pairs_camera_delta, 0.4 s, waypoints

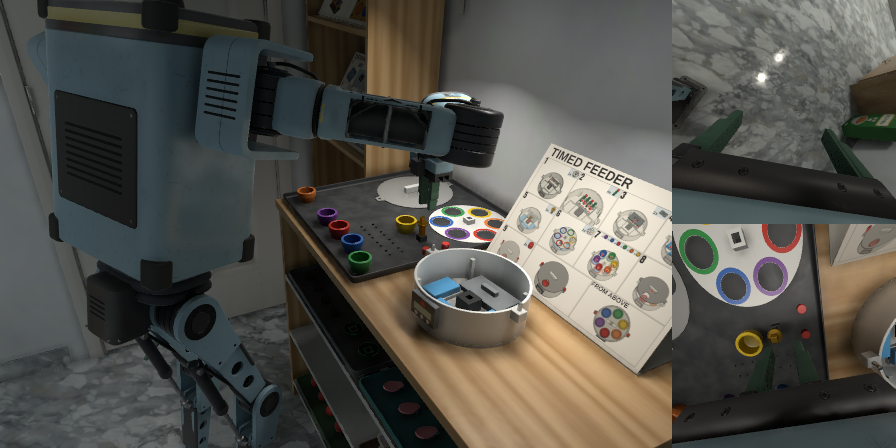R 219 -53 1221, 1 89 46, 40 41 -82, 27. L -593 350 1471, -49 87 0, -87 -49 7, 110. Base. Camera 1454, -1 -88 -47

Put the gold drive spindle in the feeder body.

R: position x=-3 y=+5 z=+21 rotation rx=+0.0 ry=+0.4 rz=+0.3 | L: position x=+0 y=+0 z=+0 | base forward=+0 left=+0 turn_left=+0.0
